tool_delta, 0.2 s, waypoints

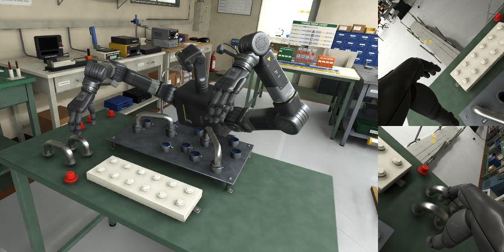R -371 450 877, 0 100 1, -35 1 -94, 74, tips 15 2 124, 24 91 126, 7 92 125, -10 40 66, -22 39 59. L 120 277 705, 0 100 0, 66 0 75, 96, tips 15 12 123, 21 -106 124, 4 -106 125, -13 -107 122, -28 -104 102. Base. Camera 1411, 4 43 90, 100 -8 0

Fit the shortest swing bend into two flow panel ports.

R489532506499500503501t500500500i500500500m500500500r500500500l500500500 L500500500500500500500 B500500500
